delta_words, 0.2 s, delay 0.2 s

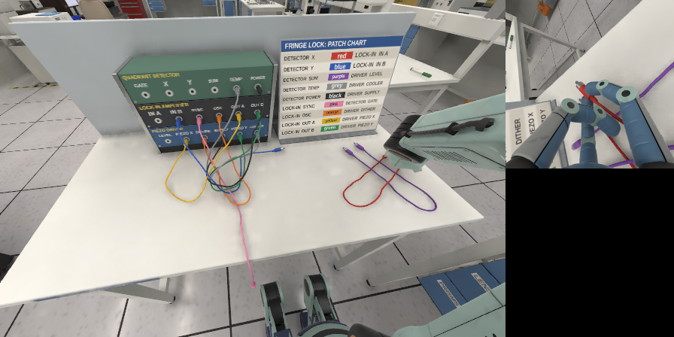R 481 374 371, 64 64 43, -53 77 -35, 18, tips 0 28 100, 9 -4 142, -12 3 145. Base. Head -9 49. Camera 1276, 0 75 66, 100 0 0

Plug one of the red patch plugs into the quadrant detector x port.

R left 67 up 80 near 14 tipnear 1 ccw 8 tipright 1 close 15t500500500i482501491m518495489 B500500500 E499500
